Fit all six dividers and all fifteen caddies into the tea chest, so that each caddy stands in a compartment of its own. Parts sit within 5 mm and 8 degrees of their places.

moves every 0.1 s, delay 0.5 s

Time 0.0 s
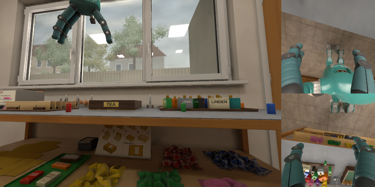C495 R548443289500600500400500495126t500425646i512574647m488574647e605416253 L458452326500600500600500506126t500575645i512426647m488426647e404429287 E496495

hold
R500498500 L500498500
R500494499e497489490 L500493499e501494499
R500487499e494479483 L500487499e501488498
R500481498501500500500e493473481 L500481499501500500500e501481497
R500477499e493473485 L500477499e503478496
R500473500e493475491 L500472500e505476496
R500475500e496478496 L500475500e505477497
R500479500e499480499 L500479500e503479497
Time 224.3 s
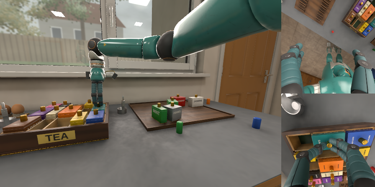C509 R455530363500600495524495403008t500487645i512511646m488513646e526476343 L406449269500600500570501571126t500575645i512426647m488426647e400424202 E454509

R500489500t500501500
R502479500
R513474500
R526477500
R540485501500498500500
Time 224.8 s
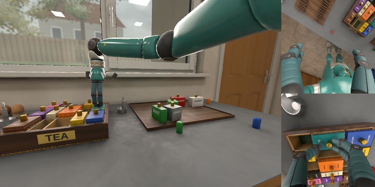C509 R455530363500600495524495403019t500481645i512517646m488517647e526476343 L406449269500600500570501571126t500575645i512426647m488426647e400424202 E454509

R550494501500497499500
R554499501500496499500
R554499500500496500500
R555500500500496500500
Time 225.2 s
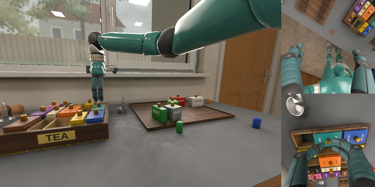C509 R457523363500600495524495403018t500482645i512517646m488517647e528473343 L406449269500600500570500571126t500575645i512426647m488426647e400424202 E454509

R555500501500496499500
R555500501500496499500
R553500500500496500500
R552500501500496500500
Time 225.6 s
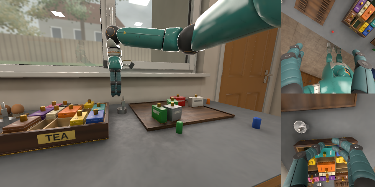C509 R476519363500600496528496404018t500482645i512517646m488517647e548470345 L406449269500600500570500571126t500575645i512426647m488426647e400424202 E454509

R548500501500497500500
R538500500500498500500
R527500500
R515500501
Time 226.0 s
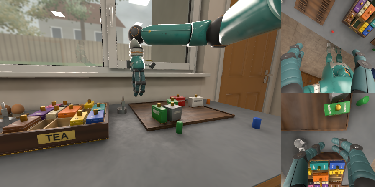C509 R500519363501600496533496406018t500482645i512517646m488517647e570464341 L406449269500600500570500571126t500575645i512426647m488426647e400424202 E454509

hold
R500501500
hold
hold
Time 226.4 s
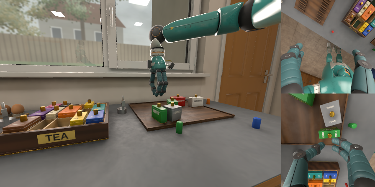C509 R522519363501600497538497407018t500482645i512517646m488517647e588453330 L406449269500600500570500571126t500575645i512426647m488426647e400424202 E454509

hold
hold
R496509500500499500500
R493517500
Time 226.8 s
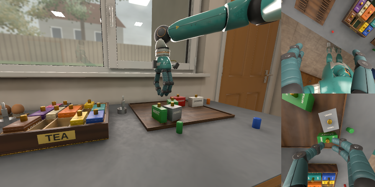C509 R524519363501600497538497407018t500482645i512517646m488517647e589452329 L406449269500600500570500571126t500575645i512426647m488426647e400424202 E454509

R494521500
R496520500t500503500i500496500m500495499
R498517500500499500500t500504500m500494499
R499513500t500504500i500495500m500494500
R500507500t500504500i500495500m500495500
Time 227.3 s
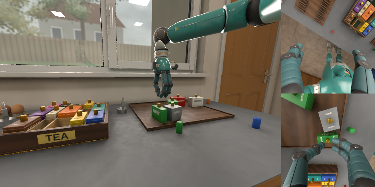C509 R523521363501600497538497408018t500482645i512517646m488517647e589453330 L406449269500600500570501571126t500575645i512426647m488426647e400424202 E454509

Rt500504500i500495500m500496500
R500500500t500504500i500495500m500499500
Rt500502499i500499499m500498499
Rt500505497i500496498m500495498
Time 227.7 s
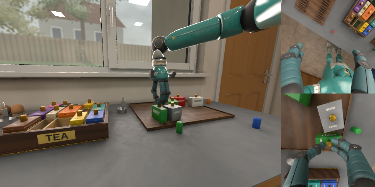C509 R521529363501600496539496408012t500485645i512514646m488513646e587456332 L406449269500600500570501571126t500575645i512426647m488426647e400424202 E454509

Rt500507496i500495497m500493497
Rm500494498
Rt500506498i500495498
R500498500
R500488500
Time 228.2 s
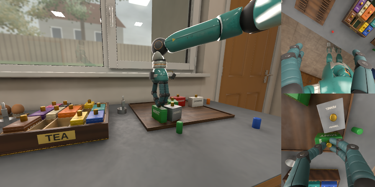C509 R521530363501600497539496408006t500488646i512511647m488511647e587457332 L406449269500600500570501571126t500575645i512426647m488426647e400424202 E454509

R500476500
R500462500
R499453499t500507497i500494498m500495498
R490451496t500508497i500493498m500494498
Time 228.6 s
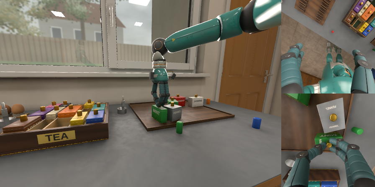C509 R521530363501600497539496408004t500489645i512511646m488509646e587457332 L406449269500600500570501571126t500575645i512426647m488426647e400424202 E454509

R479458492t500509496i500492497m500493497e484503510
R464472487e473510517
R453487483501501500500t500510496m500493497e463515521
R447496481501502500500e456516521
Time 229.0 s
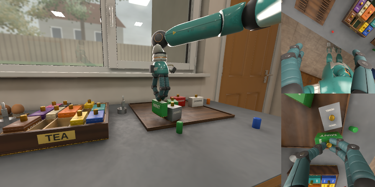C509 R521521363501600497539496408004t500489645i512511646m488509646e587455331 L406449269500600500570501571126t500575645i512426647m488426647e400424202 E454509

R446499481502503500500e454514518
R447500481502503501500
R447500480501502501500
R447499480501502501500
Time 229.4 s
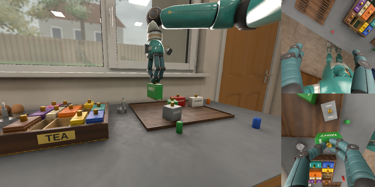C509 R513504360501600497539497408004t500489645i512510646m488509646e581455335 L406449269500600500570501571126t500575645i512426647m488426647e400424202 E454509

R447500480502503501500e450497502
R447500480502503501500e450493498
R447499480502502501500e449496495
R447500480502502501500e449492491
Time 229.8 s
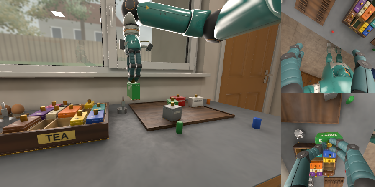C509 R490503352501600499536499407003t500489645i512510646m488509646e562462343 L406449269500600500570501571126t500575645i512426647m488426647e400424202 E454509

R446500481502502501500e451491487
R446498481502503501500
R448500480
R450501481501502501500
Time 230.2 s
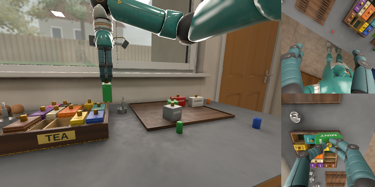C509 R467502343500600501532502405003t500489645i512510646m488509646e540462344 L406449269500600500570501571126t500575645i512426647m488426647e400424202 E454509

R455504483
R468511489501501501500
R483517494
R494513499
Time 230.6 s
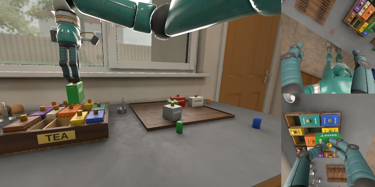C509 R444502335499600504529504404003t500489645i512510646m488509646e517459339 L406448269500600500570501571126t500575645i512426647m488426647e400424202 E454509

hold
hold
R501500499
hold
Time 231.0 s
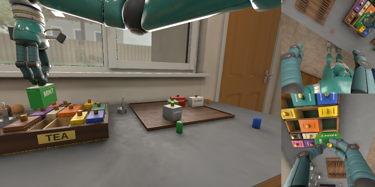C509 R425505328499600505527505404003t500489645i512510646m488509646e499460330 L406449269500600500570501571126t500575645i512426647m488426647e400424202 E454509

hold
hold
R499506500
R499511499500499501500
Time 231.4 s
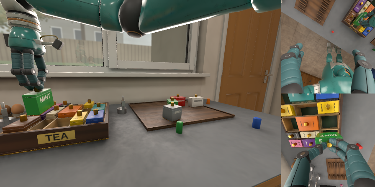C509 R423508328499600505527506404003t500489645i512510646m488509646e498461329 L406449269500600500570501571126t500575645i512426647m488426647e400424202 E454509

R499515499
R499514499
R499513499
R500512500
R500511500
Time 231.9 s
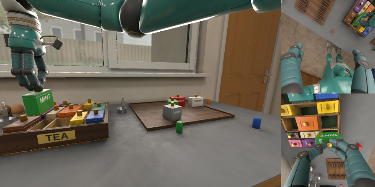C509 R424509328499600505527506404003t500489645i512510646m488509646e498462329 L406449269500600500570501571126t500575645i512426647m488426647e400424202 E454509

R500510500
R500508499499500499500
R501506498498500499500
R500507501496500499500
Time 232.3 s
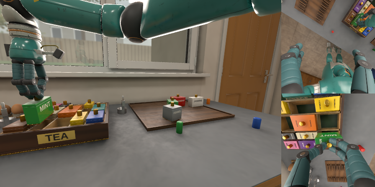C509 R423515327498600505528506404003t500489645i512510646m488509646e499465330 L406449269500600500570501571126t500575645i512426647m488426647e400424202 E454509

R499509505494500498500
R498507505495500499500
hold
hold
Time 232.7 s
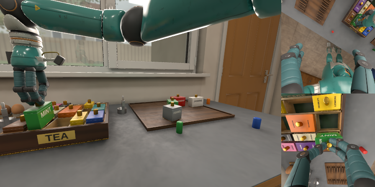C509 R423520327499600504528505404003t500489645i512510646m488509646e499468330 L406449269500600500570501571126t500575645i512426647m488426647e400424202 E454509

hold
R500507501499500499500
R500515502
R500518501
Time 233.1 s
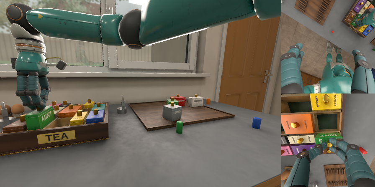C509 R423523328500600498528498404003t500489645i512510646m488509646e498470329 L406449269500600500570501571126t500575645i512426647m488426647e400424202 E454509

R499515500t500509496
R500509500t500505497i500496498m500496498
Rt500498500i500502500m500503500
Rt500493500i500506500m500507500
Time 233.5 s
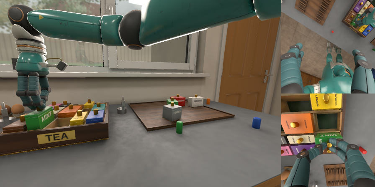C509 R423524329500600497528497404003t500489645i512510646m488509646e497470329 L406448269500600500570501571126t500575645i512426647m488426647e400424202 E454509

Rt500493501i500507501m500508501
Rt500494501m500507501
Rt500498500m500503500
Ri500501500m500501500
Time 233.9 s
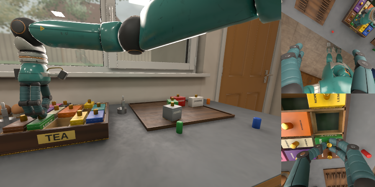C509 R423530329501600497528497404003t500489645i512510646m488509646e497473329 L406449269500600500570501571126t500575645i512426647m488426647e400424202 E454509

hold
hold
R500489500
R502479500
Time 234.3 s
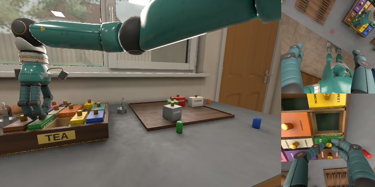C509 R423530329501600497528497404018t500482646i512517647m488517647e497473329 L406449269500600500570501571126t500575645i512426647m488426647e400424202 E454509

R511474503
R522477507499501500500
R536484512499505500500
R546494515500510500500
R549499516500514500500
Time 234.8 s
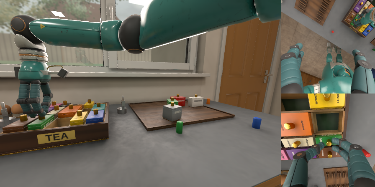C509 R423527329501600497528497404018t500482645i512517647m488517647e497473329 L406449269500600500570501571126t500575645i512426647m488426647e400424202 E454509

R549500517499517499500
R549500516499518499500
R549500516500518499500
R549500516500518500500
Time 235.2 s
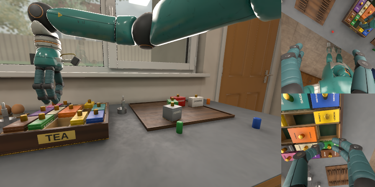C509 R434519332500600497523497403018t500482645i512517647m488517647e506468335 L406449269500600500570500571126t500575645i512426647m488426647e400424202 E454509

R549500516499518500500
R549500516499518499500
R549500517500519499500
R549500516500518500500
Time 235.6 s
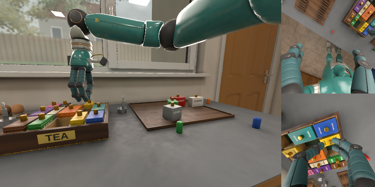C509 R455518339499600497498497400018t500482645i512517647m488517647e528468343 L406449269500600500570500571126t500575645i512426647m488426647e400424202 E454509

R549500516500518500500
R549500516499518499500
R548500516499518499500
R548500516500518500500
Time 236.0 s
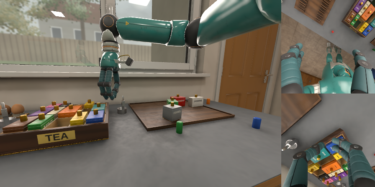C509 R477518346499600497471496404018t500482645i512517647m488517647e549466345 L406449269500600500570500571126t500575645i512426647m488426647e400424202 E454509

R548500516500518500500
R549500516500519500500
R548500516500518500500
R547500516500515500500
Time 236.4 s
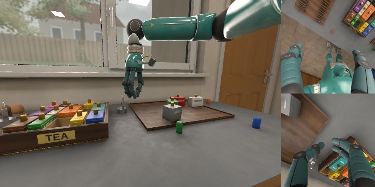C509 R498518353498600497446496416018t500482645i512517647m488517647e570461340 L406449269500600500570500571126t500575645i512426647m488426647e400424202 E454509

R543500515500512499500
R534501512500507499500
R524502508500503500500
R513501504
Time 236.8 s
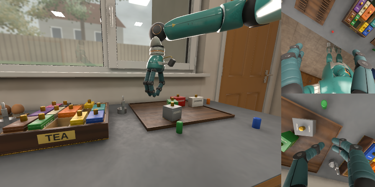C509 R519518360497600498425496433018t500482645i512517647m488517647e587453331 L406449269500600500570500571126t500575645i512426647m488426647e400424202 E454509

hold
R500501500
hold
hold
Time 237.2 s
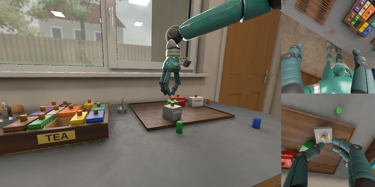C509 R535519365497600498417497445018t500482645i512517647m488517647e595446322 L406449269500600500570500571126t500575645i512426647m488426647e400424202 E454509

hold
hold
R502509501
R503517502
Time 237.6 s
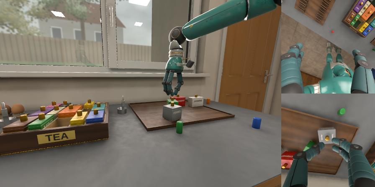C509 R537519366497600498416496445018t500482645i512517647m488517647e597445321 L406449269500600500570501571126t500575645i512426647m488426647e400424202 E454509

R502520502
R501519501t500503501i500495500m500496500
R501517500t500504501i500494500m500495500
R500513500t500504500m500495500
R500507500t500506500i500494500m500495500
Rt500506500i500494500m500495500
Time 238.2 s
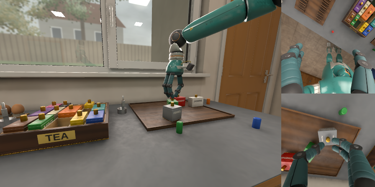C509 R538523366497600498416496445018t500482645i512517647m488517647e596445321 L406449269500600500570501571126t500575645i512426647m488426647e400424202 E454509

Rt500505500i500497500m500494500
Rt500503498i500497498m500497498
Rt500507496i500494497m500494497
Rt500510494i500491495m500492495
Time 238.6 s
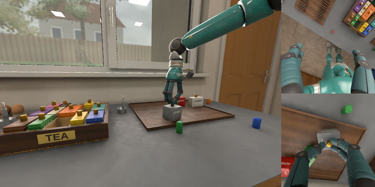C509 R538530366497600498416496445011t500485646i512513647m488513647e595447323 L406449269500600500570501571126t500575645i512426647m488426647e400424202 E454509

Ri500492496m500492496
Rt500510496i500492497m500491497
Rt500510496m500492497
hold
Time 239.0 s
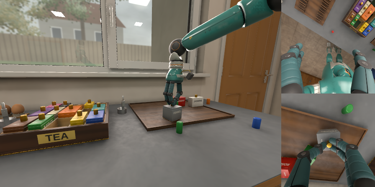C509 R539530366497600498416496445005t500488646i512510647m488511648e595447323 L406449269500600500570501571126t500575645i512426647m488426647e400424202 E454509

hold
R499499500
hold
hold
hold
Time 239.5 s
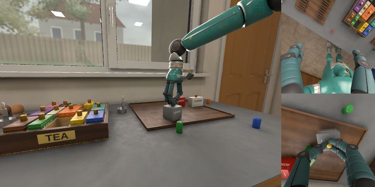C509 R539530366497600498416496445003t500489645i512509646m488510646e595447323 L406449269500600500570501571126t500575645i512426647m488426647e400424202 E454509

R500491500
R500482500
R500471500
R500464500e505498495
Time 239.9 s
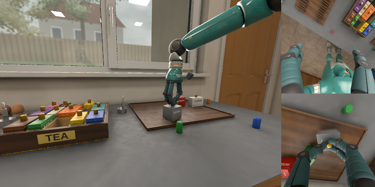C509 R538530366497600498416496445003t500489645i512509646m488510646e595447323 L406449269500600500570501571126t500575645i512426647m488426647e400424202 E454509

R500459500
R500458500
R501463499
R500471500
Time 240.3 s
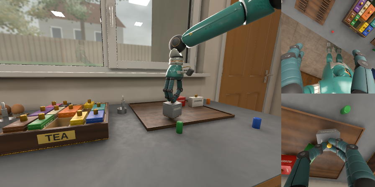C509 R538525366497600498416497445003t500489645i512509646m488510646e596446322 L406449269500600500570501571126t500575645i512426647m488426647e400424202 E454509

R500483500
hold
hold
hold
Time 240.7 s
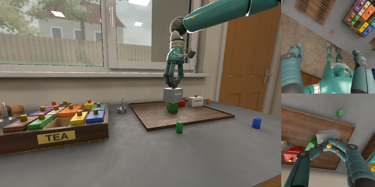C509 R538506366497600499416497445003t500489645i512509646m488510646e598444319 L406449269500600500570501571126t500575645i512426647m488426647e400424202 E454509

hold
hold
R500501500
hold
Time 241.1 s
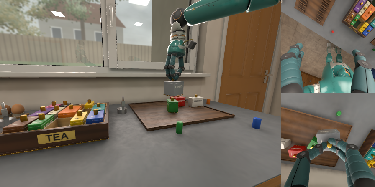C509 R538502366497600498416497445003t500489645i512509646m488510646e598444319 L406449269500600500570501571126t500575645i512426647m488426647e400424202 E454509

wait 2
B501502501
B505507505
B510514510
B516522515
